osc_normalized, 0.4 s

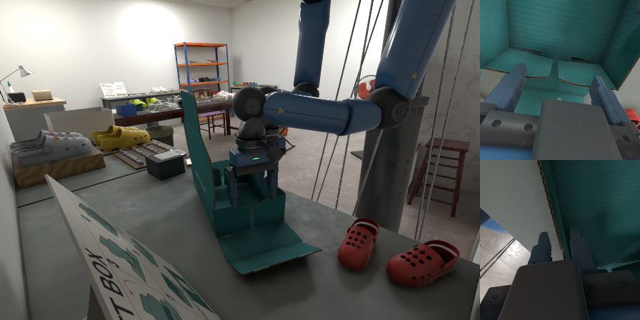R 378 33 84, 1 1 -100, 100 -1 1, 29. L 463 138 93, 0 1 -100, -100 -2 0, 92. Base. Camera 654 641 387, -29 -89 -34, -95 32 -4

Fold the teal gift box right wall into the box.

[0.081, -0.388, 0.189, 0.110, -0.001, -0.297, 0.59, 0.000, 0.000, 0.000, 0.000, 0.000, 0.000, -1.00, 0.000, 0.000, 0.000]
